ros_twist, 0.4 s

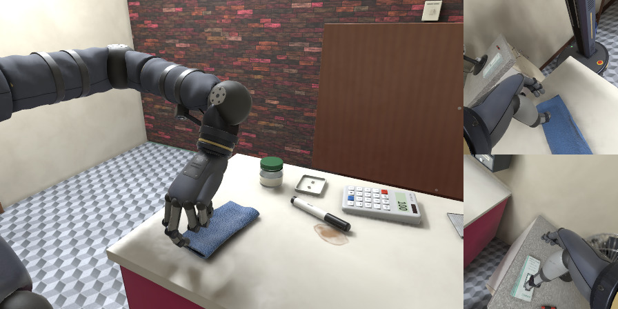R 562 78 240, 0 0 -100, 100 0 0, 96, tips 15 -12 123, 21 106 124, 4 106 125, -13 107 122, -28 104 102. L 364 422 39, 1 8 -100, 14 99 8, 43, tips 15 -18 124, 24 -75 125, 6 -76 125, -10 -40 66, -22 -39 60. Camera 654 75 376, -47 78 -41, 86 51 -2

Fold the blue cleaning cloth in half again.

right_twist: {linear: {x: 0.000, y: 0.000, z: 0.000}, angular: {x: 0.00, y: 0.00, z: 0.00}}
right_gripper: {position: 0.096}
right_thumb: {thumb_x: 0.000, thumb_y: 0.000, thumb_z: 0.000}
right_index: {index_x: 0.000, index_y: 0.000, index_z: 0.000}
right_middle: {middle_x: 0.000, middle_y: 0.000, middle_z: 0.000}
right_ring: {ring_x: 0.000, ring_y: 0.000, ring_z: 0.000}
right_little: {little_x: 0.000, little_y: 0.000, little_z: 0.000}
left_twist: {linear: {x: 0.001, y: 0.000, z: -0.070}, angular: {x: 0.00, y: 0.01, z: 0.03}}
left_gripper: {position: 0.042}
left_thumb: {thumb_x: 0.000, thumb_y: 0.000, thumb_z: 0.000}
left_index: {index_x: 0.000, index_y: 0.000, index_z: 0.000}
left_middle: {middle_x: 0.000, middle_y: 0.000, middle_z: 0.000}
left_ring: {ring_x: 0.000, ring_y: 0.000, ring_z: 0.000}
left_little: {little_x: 0.000, little_y: 0.000, little_z: 0.000}
